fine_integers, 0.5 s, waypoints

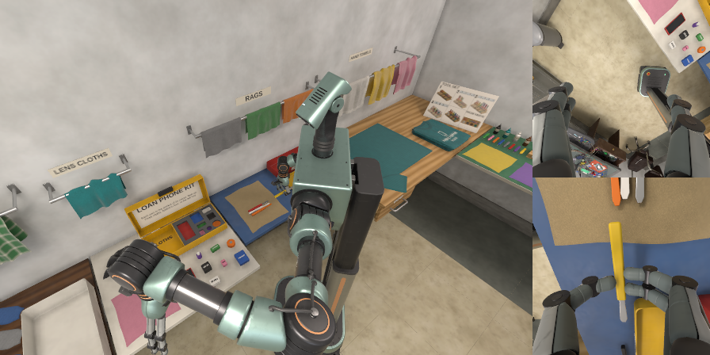R 233 -449 833, 0 0 -100, 71 -71 -1, 9, tips 0 -15 129, 12 11 130, -12 12 130. L 372 519 1396, 0 0 -100, 0 -100 0, 126, tips 0 75 145, 12 -74 147, -12 -74 147. Base. Camera 88 717 2072, 15 -71 -69, -98 -18 -3
23340,-44905,83319,-28995,-11987,52,921,0,-1499,12924,1152,1107,13008,-1151,1157,13035,37249,51939,139637,31411,-7,-30,12610,0,7515,14544,1151,-7408,14653,-1152,-7409,14653,0,0,0

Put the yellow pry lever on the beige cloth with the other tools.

33475,-37221,82573,-29048,-11841,67,0,0,-1215,12798,1151,894,12911,-1152,948,12936,37275,51960,139615,31405,-6,-38,12610,0,7516,14543,1151,-7410,14652,-1151,-7410,14652,3,1,-1
